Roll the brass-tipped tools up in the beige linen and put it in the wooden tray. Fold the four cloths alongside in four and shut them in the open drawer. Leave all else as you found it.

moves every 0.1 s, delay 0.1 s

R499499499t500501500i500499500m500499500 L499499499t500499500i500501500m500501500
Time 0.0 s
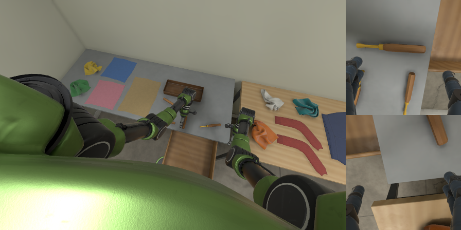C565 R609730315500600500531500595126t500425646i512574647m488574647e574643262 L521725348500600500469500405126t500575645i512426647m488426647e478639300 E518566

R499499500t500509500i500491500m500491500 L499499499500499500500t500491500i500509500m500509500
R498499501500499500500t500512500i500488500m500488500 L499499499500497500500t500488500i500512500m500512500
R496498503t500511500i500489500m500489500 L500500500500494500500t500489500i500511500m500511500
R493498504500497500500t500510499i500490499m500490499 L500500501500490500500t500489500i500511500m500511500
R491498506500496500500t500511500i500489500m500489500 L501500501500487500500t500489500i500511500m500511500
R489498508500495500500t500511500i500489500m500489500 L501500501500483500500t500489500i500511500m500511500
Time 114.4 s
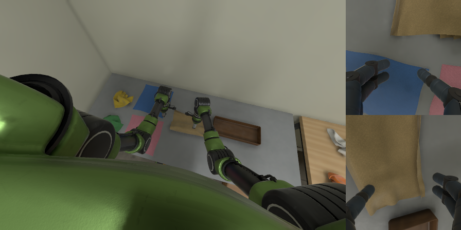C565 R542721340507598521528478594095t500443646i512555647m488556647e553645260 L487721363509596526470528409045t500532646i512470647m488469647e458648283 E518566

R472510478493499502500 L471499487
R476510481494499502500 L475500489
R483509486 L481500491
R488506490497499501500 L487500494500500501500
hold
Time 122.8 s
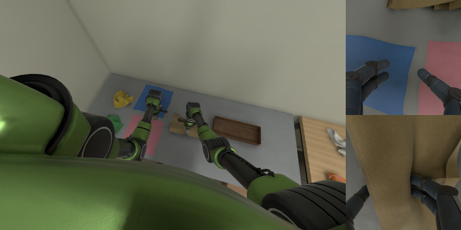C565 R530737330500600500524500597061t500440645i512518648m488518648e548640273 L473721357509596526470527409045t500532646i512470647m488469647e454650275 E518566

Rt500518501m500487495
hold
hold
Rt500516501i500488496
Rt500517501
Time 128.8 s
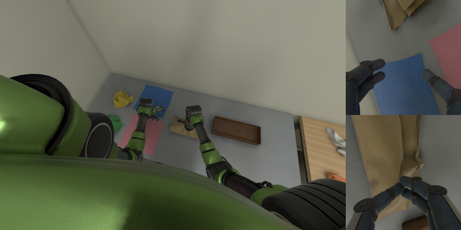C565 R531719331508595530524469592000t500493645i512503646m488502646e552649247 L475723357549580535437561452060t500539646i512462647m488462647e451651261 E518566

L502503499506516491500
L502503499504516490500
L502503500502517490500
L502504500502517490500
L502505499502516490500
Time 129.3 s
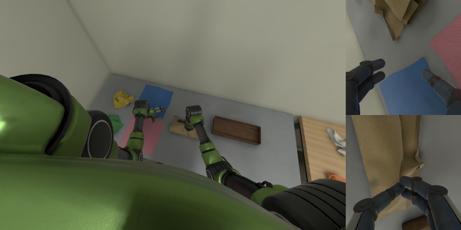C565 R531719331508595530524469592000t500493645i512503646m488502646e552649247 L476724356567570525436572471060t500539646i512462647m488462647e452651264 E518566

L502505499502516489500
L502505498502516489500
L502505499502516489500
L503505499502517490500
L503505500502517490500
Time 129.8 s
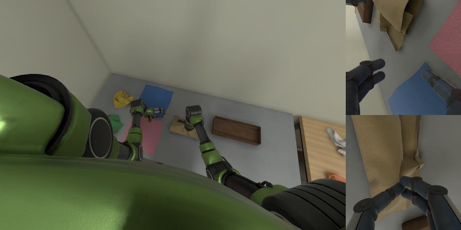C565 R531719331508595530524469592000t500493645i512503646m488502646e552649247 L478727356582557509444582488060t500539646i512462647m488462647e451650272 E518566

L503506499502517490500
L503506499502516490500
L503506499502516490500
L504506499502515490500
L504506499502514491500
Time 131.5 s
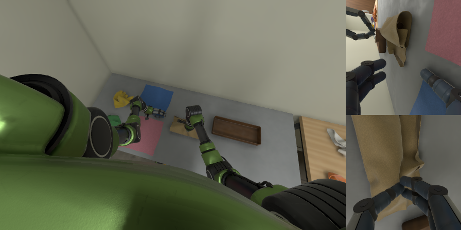C565 R531719331508595530524469592000t500492645i512504646m488504646e552649247 L480731355590538480463593508054t500536645i512465647m488465647e447646293 E518566

R500500491t500463499i500541499m500536500 L498477498501493508500t500496499i500504499m500504499
R500500491500502500500m500525497 L496478498500489510500t500498500i500503500m500503500
R500500493499502500500 L495484498498486510500t500497500i500503500m500503500
R500501495499501501500 L494490499496484509500t500501500i500500501m500499500
R500501496 L494494499495483508500t500501500i500501500m500501500
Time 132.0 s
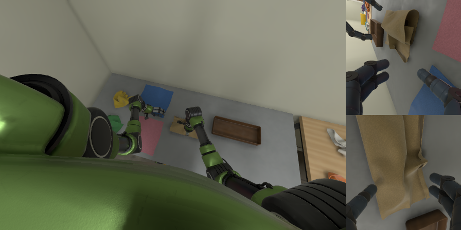C565 R530719328509595530526469591088t500446646i512552647m488552647e553649245 L479724356587548490452588503045t500531645i512469647m488469647e449649281 E518566

R500501497499500501500 L494495499495482508500t500501500m500501500
R500501497498500500500 L493495498495482508500m500501500
R500501496 L493495497495482508500
L492496497495482508500
R499501497499500501500 L492496497495482509500
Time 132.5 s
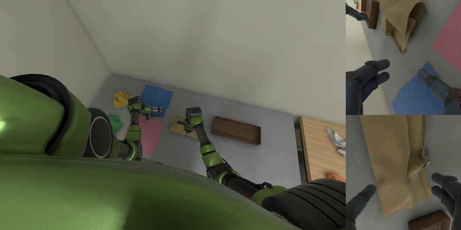C565 R530720327508596528527471592091t500446646i512554647m488554647e553649245 L476722356581558508443581484045t500532645i512470647m488470646e451650272 E518566

R499501497 L492496497494483509500
R500501497498500501500 L492496497494483509500
R500501497 L492497497495483508500
R500502498 L491497496495482508500
R500502498499500500500 L491497496495482508500
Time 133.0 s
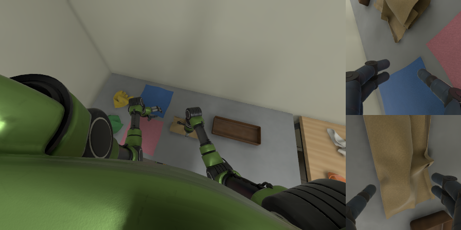C565 R530721326507596525527474593091t500446646i512554647m488554647e553649245 L471721355567570523441570461045t500532645i512470647m488470646e452651264 E518566

L490497495495482508500
R500501498499501501500 L490497495495482509500
R500501498499501501500 L490498495495482509500
R500502498498500501500 L490498495494483509500
L489498495495483508500
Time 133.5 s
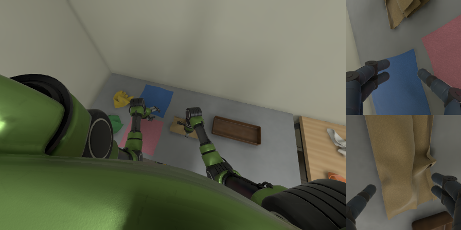C565 R530722326507597524528475593091t500446646i512554647m488554647e553649246 L467720354552579533445560442045t500532645i512470647m488470646e452651261 E518566

R500502499 L489498494495483508500
R500502499499500500500 L488498494495482508500
R500502498 L488498494494482509500
R500502498498501500500 L487499493494482509500
R500502499 L488499494495483509500
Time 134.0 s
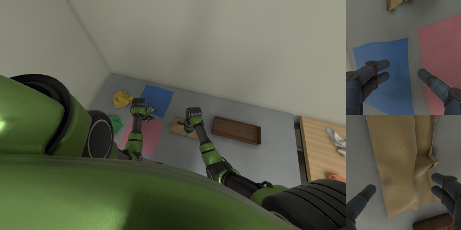C565 R530723326506597522527477593091t500446646i512554647m488554647e552649247 L462720352533587537456549425045t500532645i512470647m488470647e452651259 E518566

R500502499 L488499494495484508500
R500502499499500501500 L489499495496485507500
L491499496497489505500
R501501499 L494499497498492503500
L497499497
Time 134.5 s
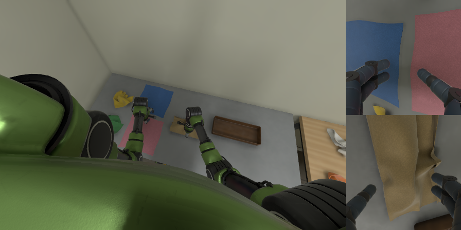C565 R530724325506598520528479594091t500446646i512554647m488554647e552649248 L456720350515592537469540414045t500532645i512470647m488470646e452651259 E518566

L499499498499498501500
hold
hold
hold
hold
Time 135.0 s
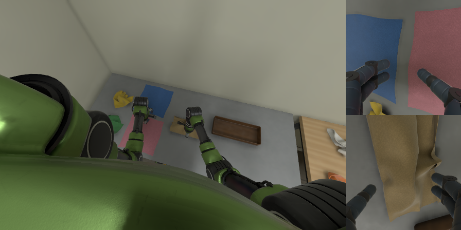C565 R530724325506598520528479594091t500446646i512554647m488554647e552649248 L456720350512593536472538412045t500532645i512470647m488470646e452651260 E518566

hold
L501499499
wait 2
R500500499499500500500
R500502498498500500500
R499504498497500501500
R500505498496500501500
R500506498496500501500
R500506498496500501500
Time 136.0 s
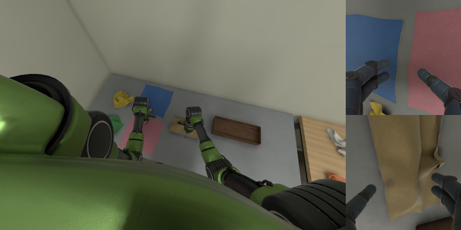C565 R530725325505598517528482594091t500446646i512554647m488554647e552648250 L456720350512593536472538412045t500532645i512470647m488470646e452651260 E518566

R500507497496500501500
R500506498496500501500
R500506498496500501500
R500507498496500501500
R500507499496500501500
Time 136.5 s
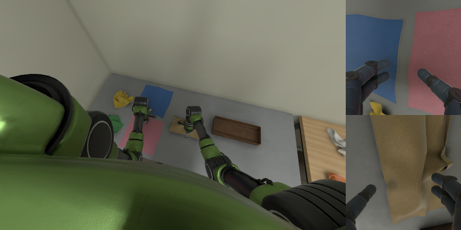C565 R529728324504599511528488595091t500446646i512554647m488554647e551647254 L456720350512593536472538412045t500532645i512470647m488470646e452651260 E518566

R500507499496500501500
R500507499
R500507498498500501500
R500507499
R500507499499500501500
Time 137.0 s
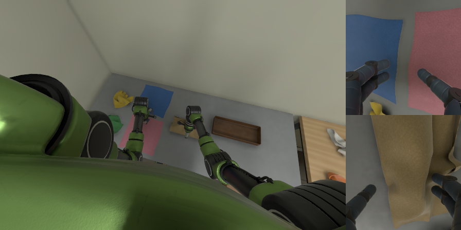C565 R529731324502600506528493596091t500446646i512554647m488554647e551646257 L456720350512593536472538412045t500532645i512470647m488470646e452651260 E518566

R500507499
R501507499499500500500
R501507499499500500500
R500507499
R500507499499500501500
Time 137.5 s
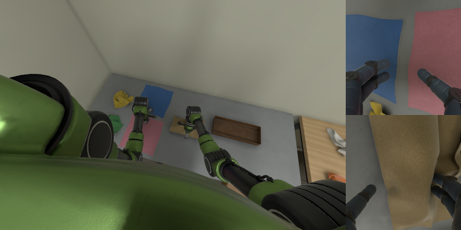C565 R529735324502600505529495596091t500446646i512554647m488554647e550646260 L456720350512593536472538412045t500532645i512470647m488470646e452651260 E518566

R500506499m500499500
R500506498
R500504498499500500500m500498500
Ri500498500
hold
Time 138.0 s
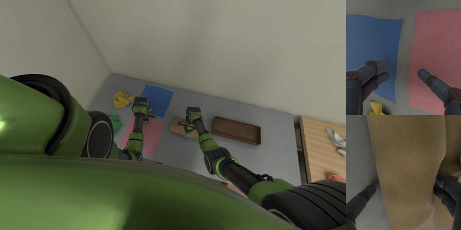C565 R529737324501600504529496596092t500446646i512555647m488555646e550645262 L456720350512593536472538412045t500532645i512470647m488470646e451651260 E518566

Rm500498500
hold
hold
R501500499
hold
hold
R500500499
Rm500499501
R500500499
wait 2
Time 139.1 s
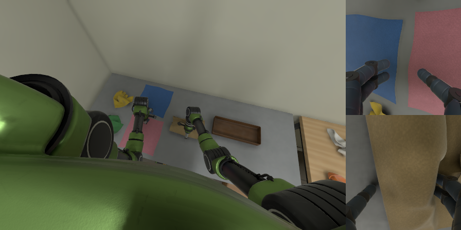C565 R529738324501600503529497596091t500446646i512554646m488554647e550645262 L456720350512593536472538412045t500532645i512470647m488470646e452651260 E518566

Rt500504500i500494500m500496500
Ri500495500
Rt500504500i500495500
Rt500504500i500494501m500496500
Rt500504500i500494501m500496500
Rt500504500i500495500m500496500
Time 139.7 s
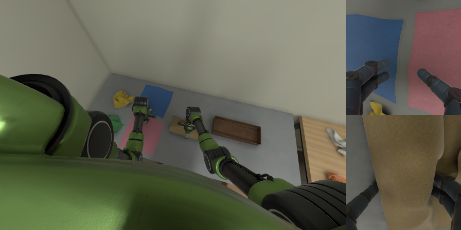C565 R529738324501600503529497596081t500451646i512549647m488550647e550645262 L456720350512593536472538412045t500532645i512470647m488470646e451651260 E518566

Rt500504500i500496500m500496500
R500500499t500504500i500496500m500496500
R500501499t500504500i500495500m500495500
Rt500504500
Rt500505500i500495500m500495500
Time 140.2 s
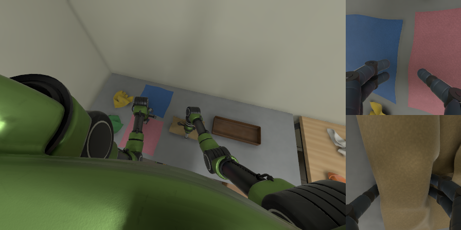C565 R529738324501600503529497596070t500456646i512544647m488544647e550645263 L456720350512593536472538412045t500532645i512470647m488470646e452651260 E518566

Ri500495500m500495500
Rt500505500
R501501499t500505500i500495500m500495500
Ri500495500m500495500
R501500499t500505500i500495500m500495500
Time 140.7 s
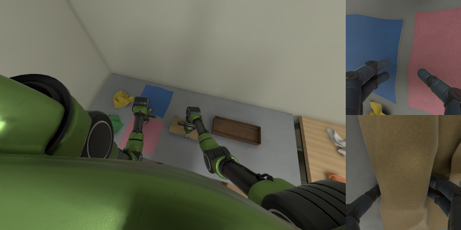C565 R529738324501600503529497596063t500460646i512541647m488540647e550645263 L456720350512593536472538412045t500532645i512470647m488470646e452651260 E518566

Ri500495500m500495500
hold
Rt500500499i500495500m500495500
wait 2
Rt500501500i500495499m500495499
R500500499t500501500i500495499m500495499
Ri500495500m500495500
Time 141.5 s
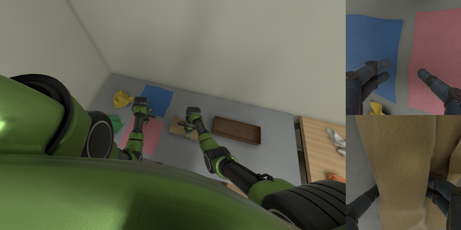C565 R529738324501600503529497596063t500458645i512538647m488537647e550645263 L456720350512593536472538412045t500532645i512470647m488470646e452651260 E518566

R500501499t500501500i500495500m500495500
Rm500495500
R500500498i500495500m500494500
Rt500501501i500495500
Rt500501500
Rt500501500i500494499m500494499
Rt500501500m500494499
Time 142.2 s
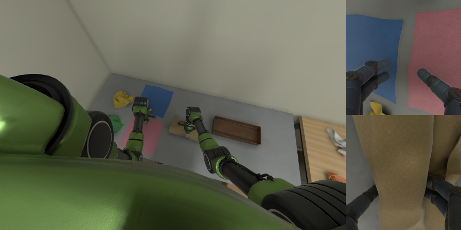C565 R529738324501600503529497596062t500455646i512535647m488534647e550645263 L456720350512593536472538412045t500532645i512470647m488470646e452651260 E518566

Rt500501500i500494499
Rt500501500m500494500
Rt500501500i500495500
Rt500501500i500495500m500494500
R500501499t500501500i500495500m500494499
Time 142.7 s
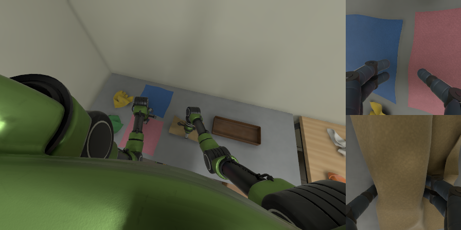C565 R529738324501600503529497596062t500452645i512532647m488531647e550645263 L456720350512593536472538412045t500532645i512470647m488470646e452651260 E518566

Rt500501500i500494499m500493499
R500500499
Rt500501500i500494499
Rm500499500
Rt500501501
Ri500495500
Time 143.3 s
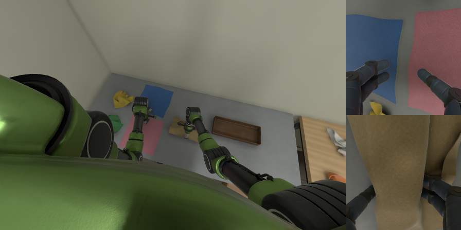C565 R529738324501600503529497596062t500450645i512530647m488529647e550645263 L456720350512593536472538412045t500532645i512470647m488470646e452651260 E518566

hold
Rt500501500i500494500
Rt500499500
Rt500501500i500498499m500498499
Rt500513500i500490497m500490498
Rt500526497i500481494m500481495
Rt500537493i500473491m500475491
Rt500537493m500475491
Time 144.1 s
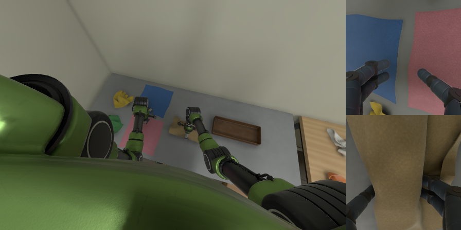C565 R529738324501600503529497596060t500450645i512528647m488528646e550645263 L456720350512593536472538412045t500532645i512470647m488470646e452651260 E518566

Rt500534492i500474491m500476492
Rt500521493i500478493m500483496
R500499499t500512497i500486497m500488499
Rt500506500i500490500m500493501
R500500499t500505500i500491499m500495500
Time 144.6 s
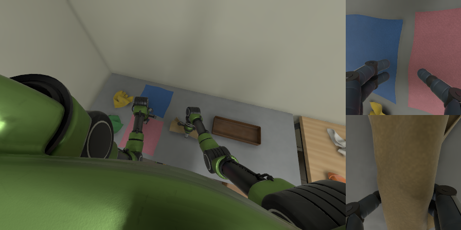C565 R529738324501600503529497596014t500476642i512508643m488506643e550644263 L456719350512593536472538412045t500532645i512470647m488470646e451651260 E518566

Rt500507499i500490498m500494499
Rt500509498i500490497m500493498
R501501499t500510498i500490497
Rm500493498
Rt500512497i500488496m500492497
R500500499t500516496i500486495m500489496
Rt500519494i500484493m500487494
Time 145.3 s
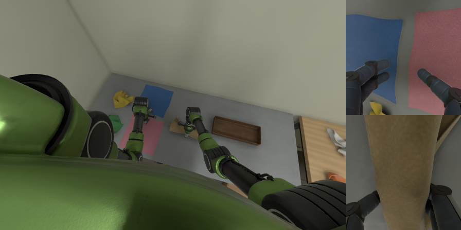C565 R529738324501600503529497596015t500474644i512507645m488504644e550644263 L456720350512593536472538412045t500532645i512470647m488470646e452651260 E518566

Rt500522492i500481491m500485493
Rt500525490i500479490m500483491
hold
Rt500519494i500484493m500488494
Rt500512497i500489496m500492497
R501501498t500513497i500488496
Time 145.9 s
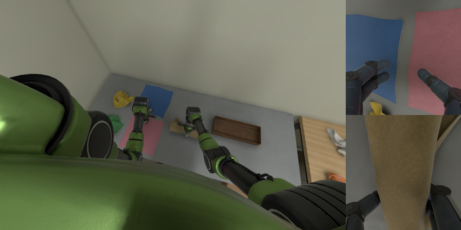C565 R529738324501600503529497596013t500474644i512506645m488504644e550644263 L456720350512593536472538412045t500532645i512470647m488470646e451651260 E518566

Rt500516495i500486494m500489495
R501500498t500520494i500483493m500487494
Rt500523492i500481491m500485492
Rt500525490i500479489m500483491
R500500499t500528488i500477488m500481489
Rt500526489i500478489m500482490
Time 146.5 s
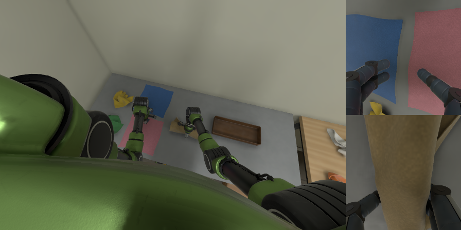C565 R529738324501600503529497596013t500475644i512506645m488504645e550645263 L456720350512593536472538412045t500532645i512470647m488470646e452651260 E518566

R500500499t500520493i500482492m500486493
Rt500513496i500487495m500491496
Rt500512497i500488496m500492497
Rt500516495i500486494m500489495
Rt500519494i500483493m500487494
R500499499t500523492i500481491m500485492
Rt500526489i500478489m500482490
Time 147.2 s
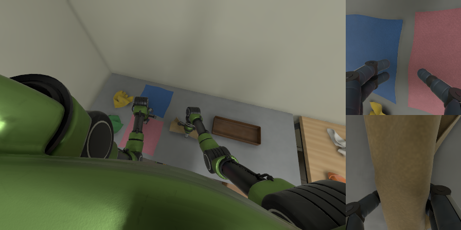C565 R529738324501600503529497596013t500474644i512506646m488504645e550645263 L456720350512593536472538412045t500532645i512470647m488470646e452651260 E518566

Rt500527488i500477488m500481489
Rt500521492i500481491m500485492
R500498499t500515496i500486494m500490495
R500497499t500511498i500489496m500493497
hold
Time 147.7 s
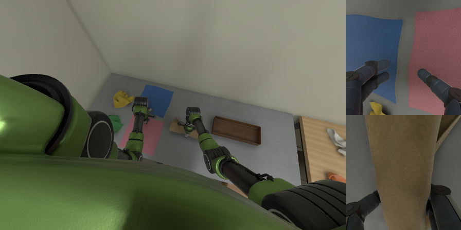C565 R529738324501600503529497596013t500475644i512506646m488503645e550645263 L456720350512593536472538412045t500532645i512470647m488470646e451651260 E518566

R501496499
hold
R501496499i500488495m500492497
R500497499
R500496499
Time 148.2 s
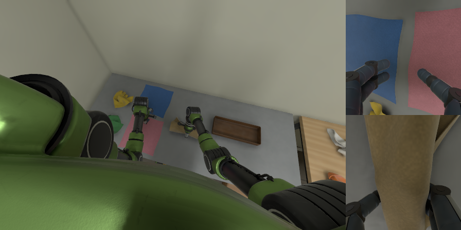C565 R529737324501600503529497596014t500474644i512507646m488504645e550645262 L456719350512593536472538412045t500532645i512470647m488470646e452651260 E518566

hold
R500496499t500515495i500486494m500490495
R500496499t500518494i500483493m500488494
R500496499t500521492i500481491m500485492
R500496499t500524491i500479490m500483491
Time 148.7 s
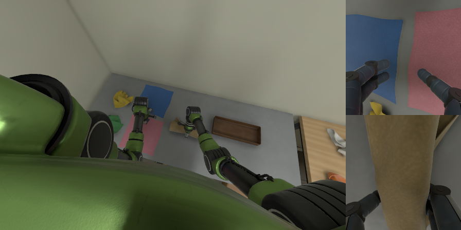C565 R529736324501600503529497596013t500475644i512507646m488504645e550645262 L456720350512593536472538412045t500532645i512470647m488470646e452651260 E518566

R500496499t500527489i500477488m500481490
Rt500528488i500476487m500480489
R500497499
R501496499
hold
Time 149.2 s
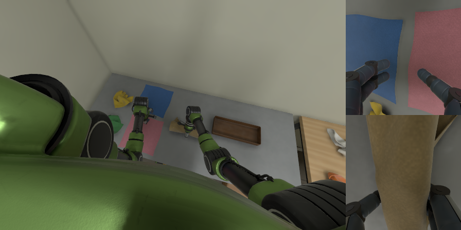C565 R529735324501600503529497596011t500476643i512506646m488502645e550645261 L456720350512593536472538412045t500532645i512470647m488470646e452651260 E518566

hold
R500498499
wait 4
R500498499
R500497499 L500498499
R500496499 L500497499
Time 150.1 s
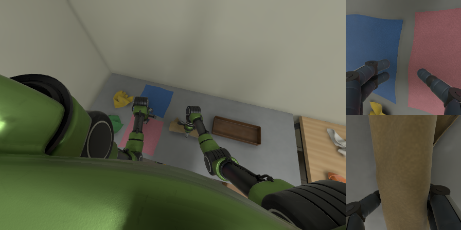C565 R529735324501600503529497596010t500477643i512506646m488502645e550645261 L456720350512593536472538412045t500532645i512470647m488470646e452651260 E518566

R500496499e500496501 L500496499e500496501
R500495499e500494502 L501496499e500495501
R500495499e500493502 L501495499e500494501
R501494499e500494501 L501495499e500495501
R501494499e500494501 L500494499e500495501
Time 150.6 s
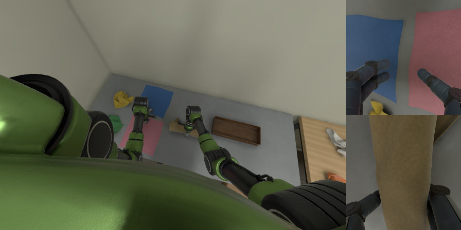C565 R529735324501600503529497596010t500477643i512506646m488502645e550645261 L456720350512593536472538412045t500532645i512470647m488470646e452651260 E518566

R501493499e500494501 L500493499e500494501
R500493498e500494501 L500493499e500494501
R500492499e500493501 L500493499e500494501
R500492499e500493501 L500493499e500494501
R500492499e500493501 L500493499e500494500
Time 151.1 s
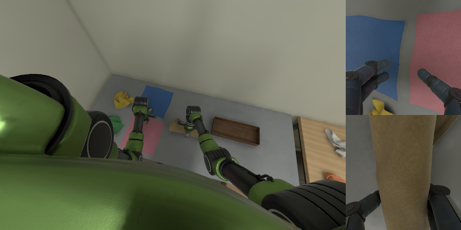C565 R529735324501600503529497596010t500477643i512506646m488502645e550645261 L456720350512593536472538412045t500532645i512470647m488470646e452651260 E518566

R500492499i500475487e500493501 L500493499e500494500
R500492499e500493501 L500493499e500494500
R500492499i500476487m500484491e500493501 L501493499e500494500
R500492499t500519492m500484492e500493501 L501493498e500494500
R501493499i500482490e500494501 L501493499e500494500
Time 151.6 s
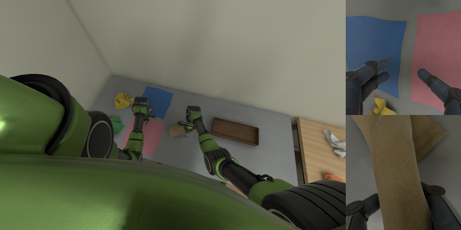C565 R529735324501600503529497596000t500485641i512498644m488497642e550645261 L456720350512593536472538412045t500532645i512470647m488470646e452651260 E518566

R501493499t500496503i500501501m500503502e500494501 L500493499e500494501
R501494499t500508498i500492496m500494497e500495500 L500494499e500495501
R500494499t500498502i500499500m500501501e500495500 L500494499e500495501
R500495498t500510497i500490495m500493497e500496500 L500495499e500496500
R500495498t500521490i500482489m500485491e500496501 L500496499
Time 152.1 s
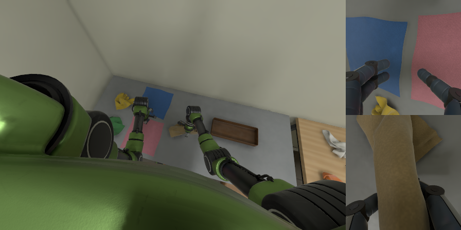C565 R529735324501600503529497596000t500484643i512498645m488498644e550645261 L456720350512593536472538412045t500532645i512470647m488470646e451651260 E518566

Rt500524487i500479487m500482489 L500497499
R500497499t500524488 L500497499
R500497499t500523488
hold
hold
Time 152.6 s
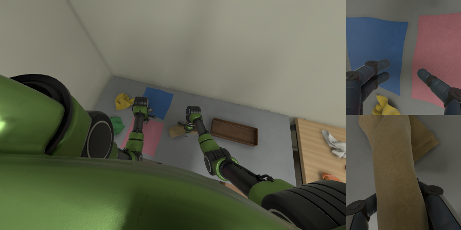C565 R529735324501600503529497596000t500485642i512497645m488497644e550645261 L456720350512593536472538412045t500532645i512470647m488470646e452651260 E518566

hold
hold
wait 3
L501499498500502500500t500505500i500494500m500494500
L501500498500505501500t500513500i500486500m500486500
L501501498499509501500t500521500i500478500m500478500
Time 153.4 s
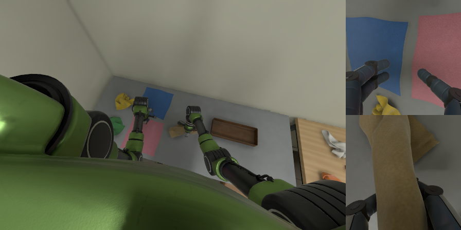C565 R529735324501600503529497596000t500485642i512497645m488497644e550645261 L456720350512593536471538412047t500533645i512469647m488469647e452651260 E518566

L500502498499513502500t500522500i500477500m500477500
L500502498499517503500
L501502497499521503500t500508500
L501502496498522503500
L502503496498523503500
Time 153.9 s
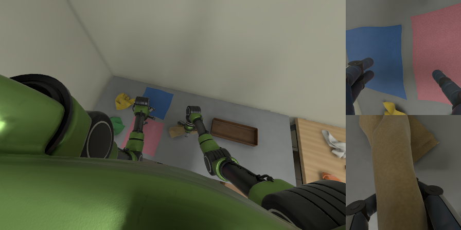C565 R529735324501600503529497596000t500485642i512497645m488497644e550645261 L456721349516593532453536419098t500558645i512443647m488443647e451651260 E518566

L502503496498523503500
L503503496498523504500
L503503496498523504500
L503503496498523504500
L503503496498523503500
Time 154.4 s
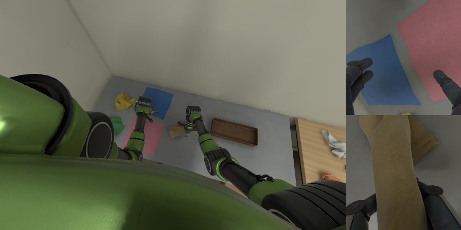C565 R529735324501600503529497596000t500485642i512497645m488497644e550645261 L457722348521595522428530438100t500559645i512442647m488442647e451651261 E518566

L503503495498523503500
L504504495498523503500
L504504494498523503500
L504504494498523503500
L505503495499523503500
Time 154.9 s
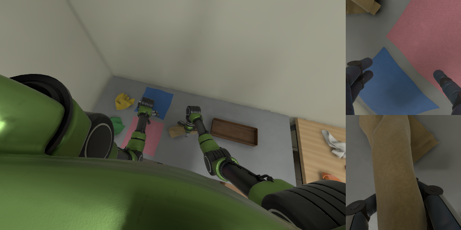C565 R529735324501600503529497596000t500485642i512497645m488497644e550645261 L458724346522597512410525465100t500559645i512442647m488442647e451651261 E518566

L504503495499522504500
L505503495499522504500
L505504494498523504500
L505504494498523503500
L505504493499523502500
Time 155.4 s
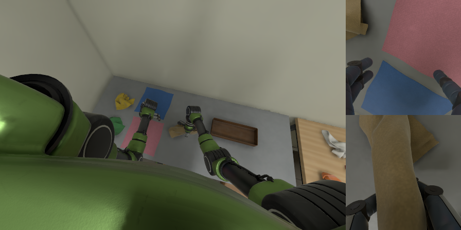C565 R529735324501600503529497596000t500485642i512497645m488497644e550645261 L460726344520598503402520496100t500559645i512442647m488442647e451651260 E518566

L505504493501523502500
L505503493503523501500
L506503493504523501500
L507503493504523500500
L507504492504523500500
